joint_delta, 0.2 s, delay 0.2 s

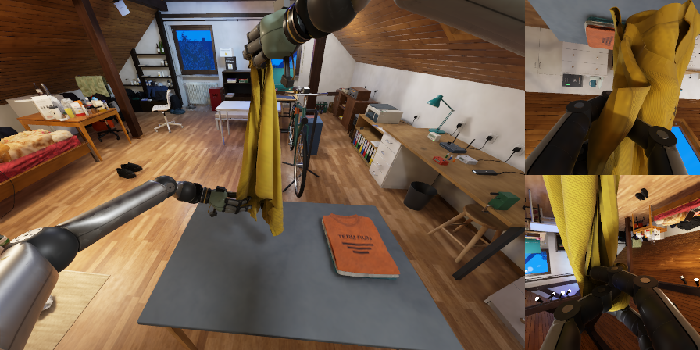R joints 131 26 -91 87 -47 -4 39, 685 48 849, 78 55 -31, -58 82 -1, 0, tips 0 2 141, 23 -15 138, 0 18 150, -23 -9 140. L joints 65 44 -73 74 -41 40 -46, 655 92 361, 13 -93 -34, 99 13 1, 0, tips 0 4 142, 23 14 139, 0 -12 150, -23 12 140. Torso joints 899. Base. Head 3 35. Camera 145 6 863, 82 4 -58, 5 -100 0

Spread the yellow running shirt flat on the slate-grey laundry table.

Rt500520485i500500500m500471488r500498498 Lt500477485i500500500m500528487r500503498 E500500
